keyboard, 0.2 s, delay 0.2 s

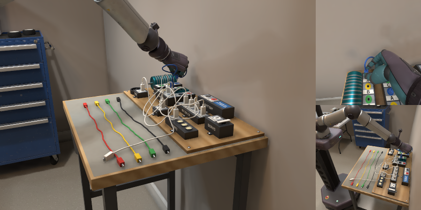R 70 284 1160, -3 78 63, 100 1 4, 0, tips 13 37 125, 16 58 126, 7 45 63, -10 43 56, -22 42 51. Base. Camera 1190, -1 34 94, 100 2 0

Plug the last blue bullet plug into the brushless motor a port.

> f5 w1 j1
